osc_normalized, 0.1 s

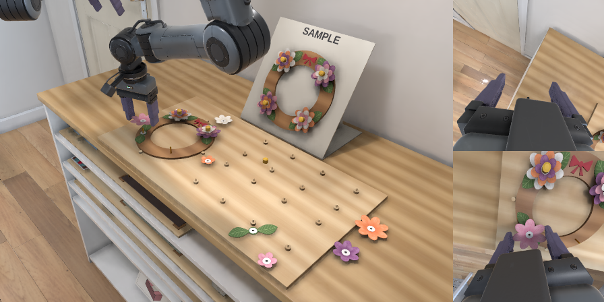R 175 -18 67, 10 3 -99, 11 -99 -1, 66. L 507 380 222, 45 0 -89, 0 -100 0, 94. Base. Camera -539 -684 612, 72 40 -57, 49 -87 0

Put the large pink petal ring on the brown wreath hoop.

[-0.007, -0.001, -0.021, -0.005, -0.018, 0.017, -0.35, 0.000, 0.000, 0.000, 0.000, 0.000, 0.000, -1.00, 0.000, 0.000, 0.000]
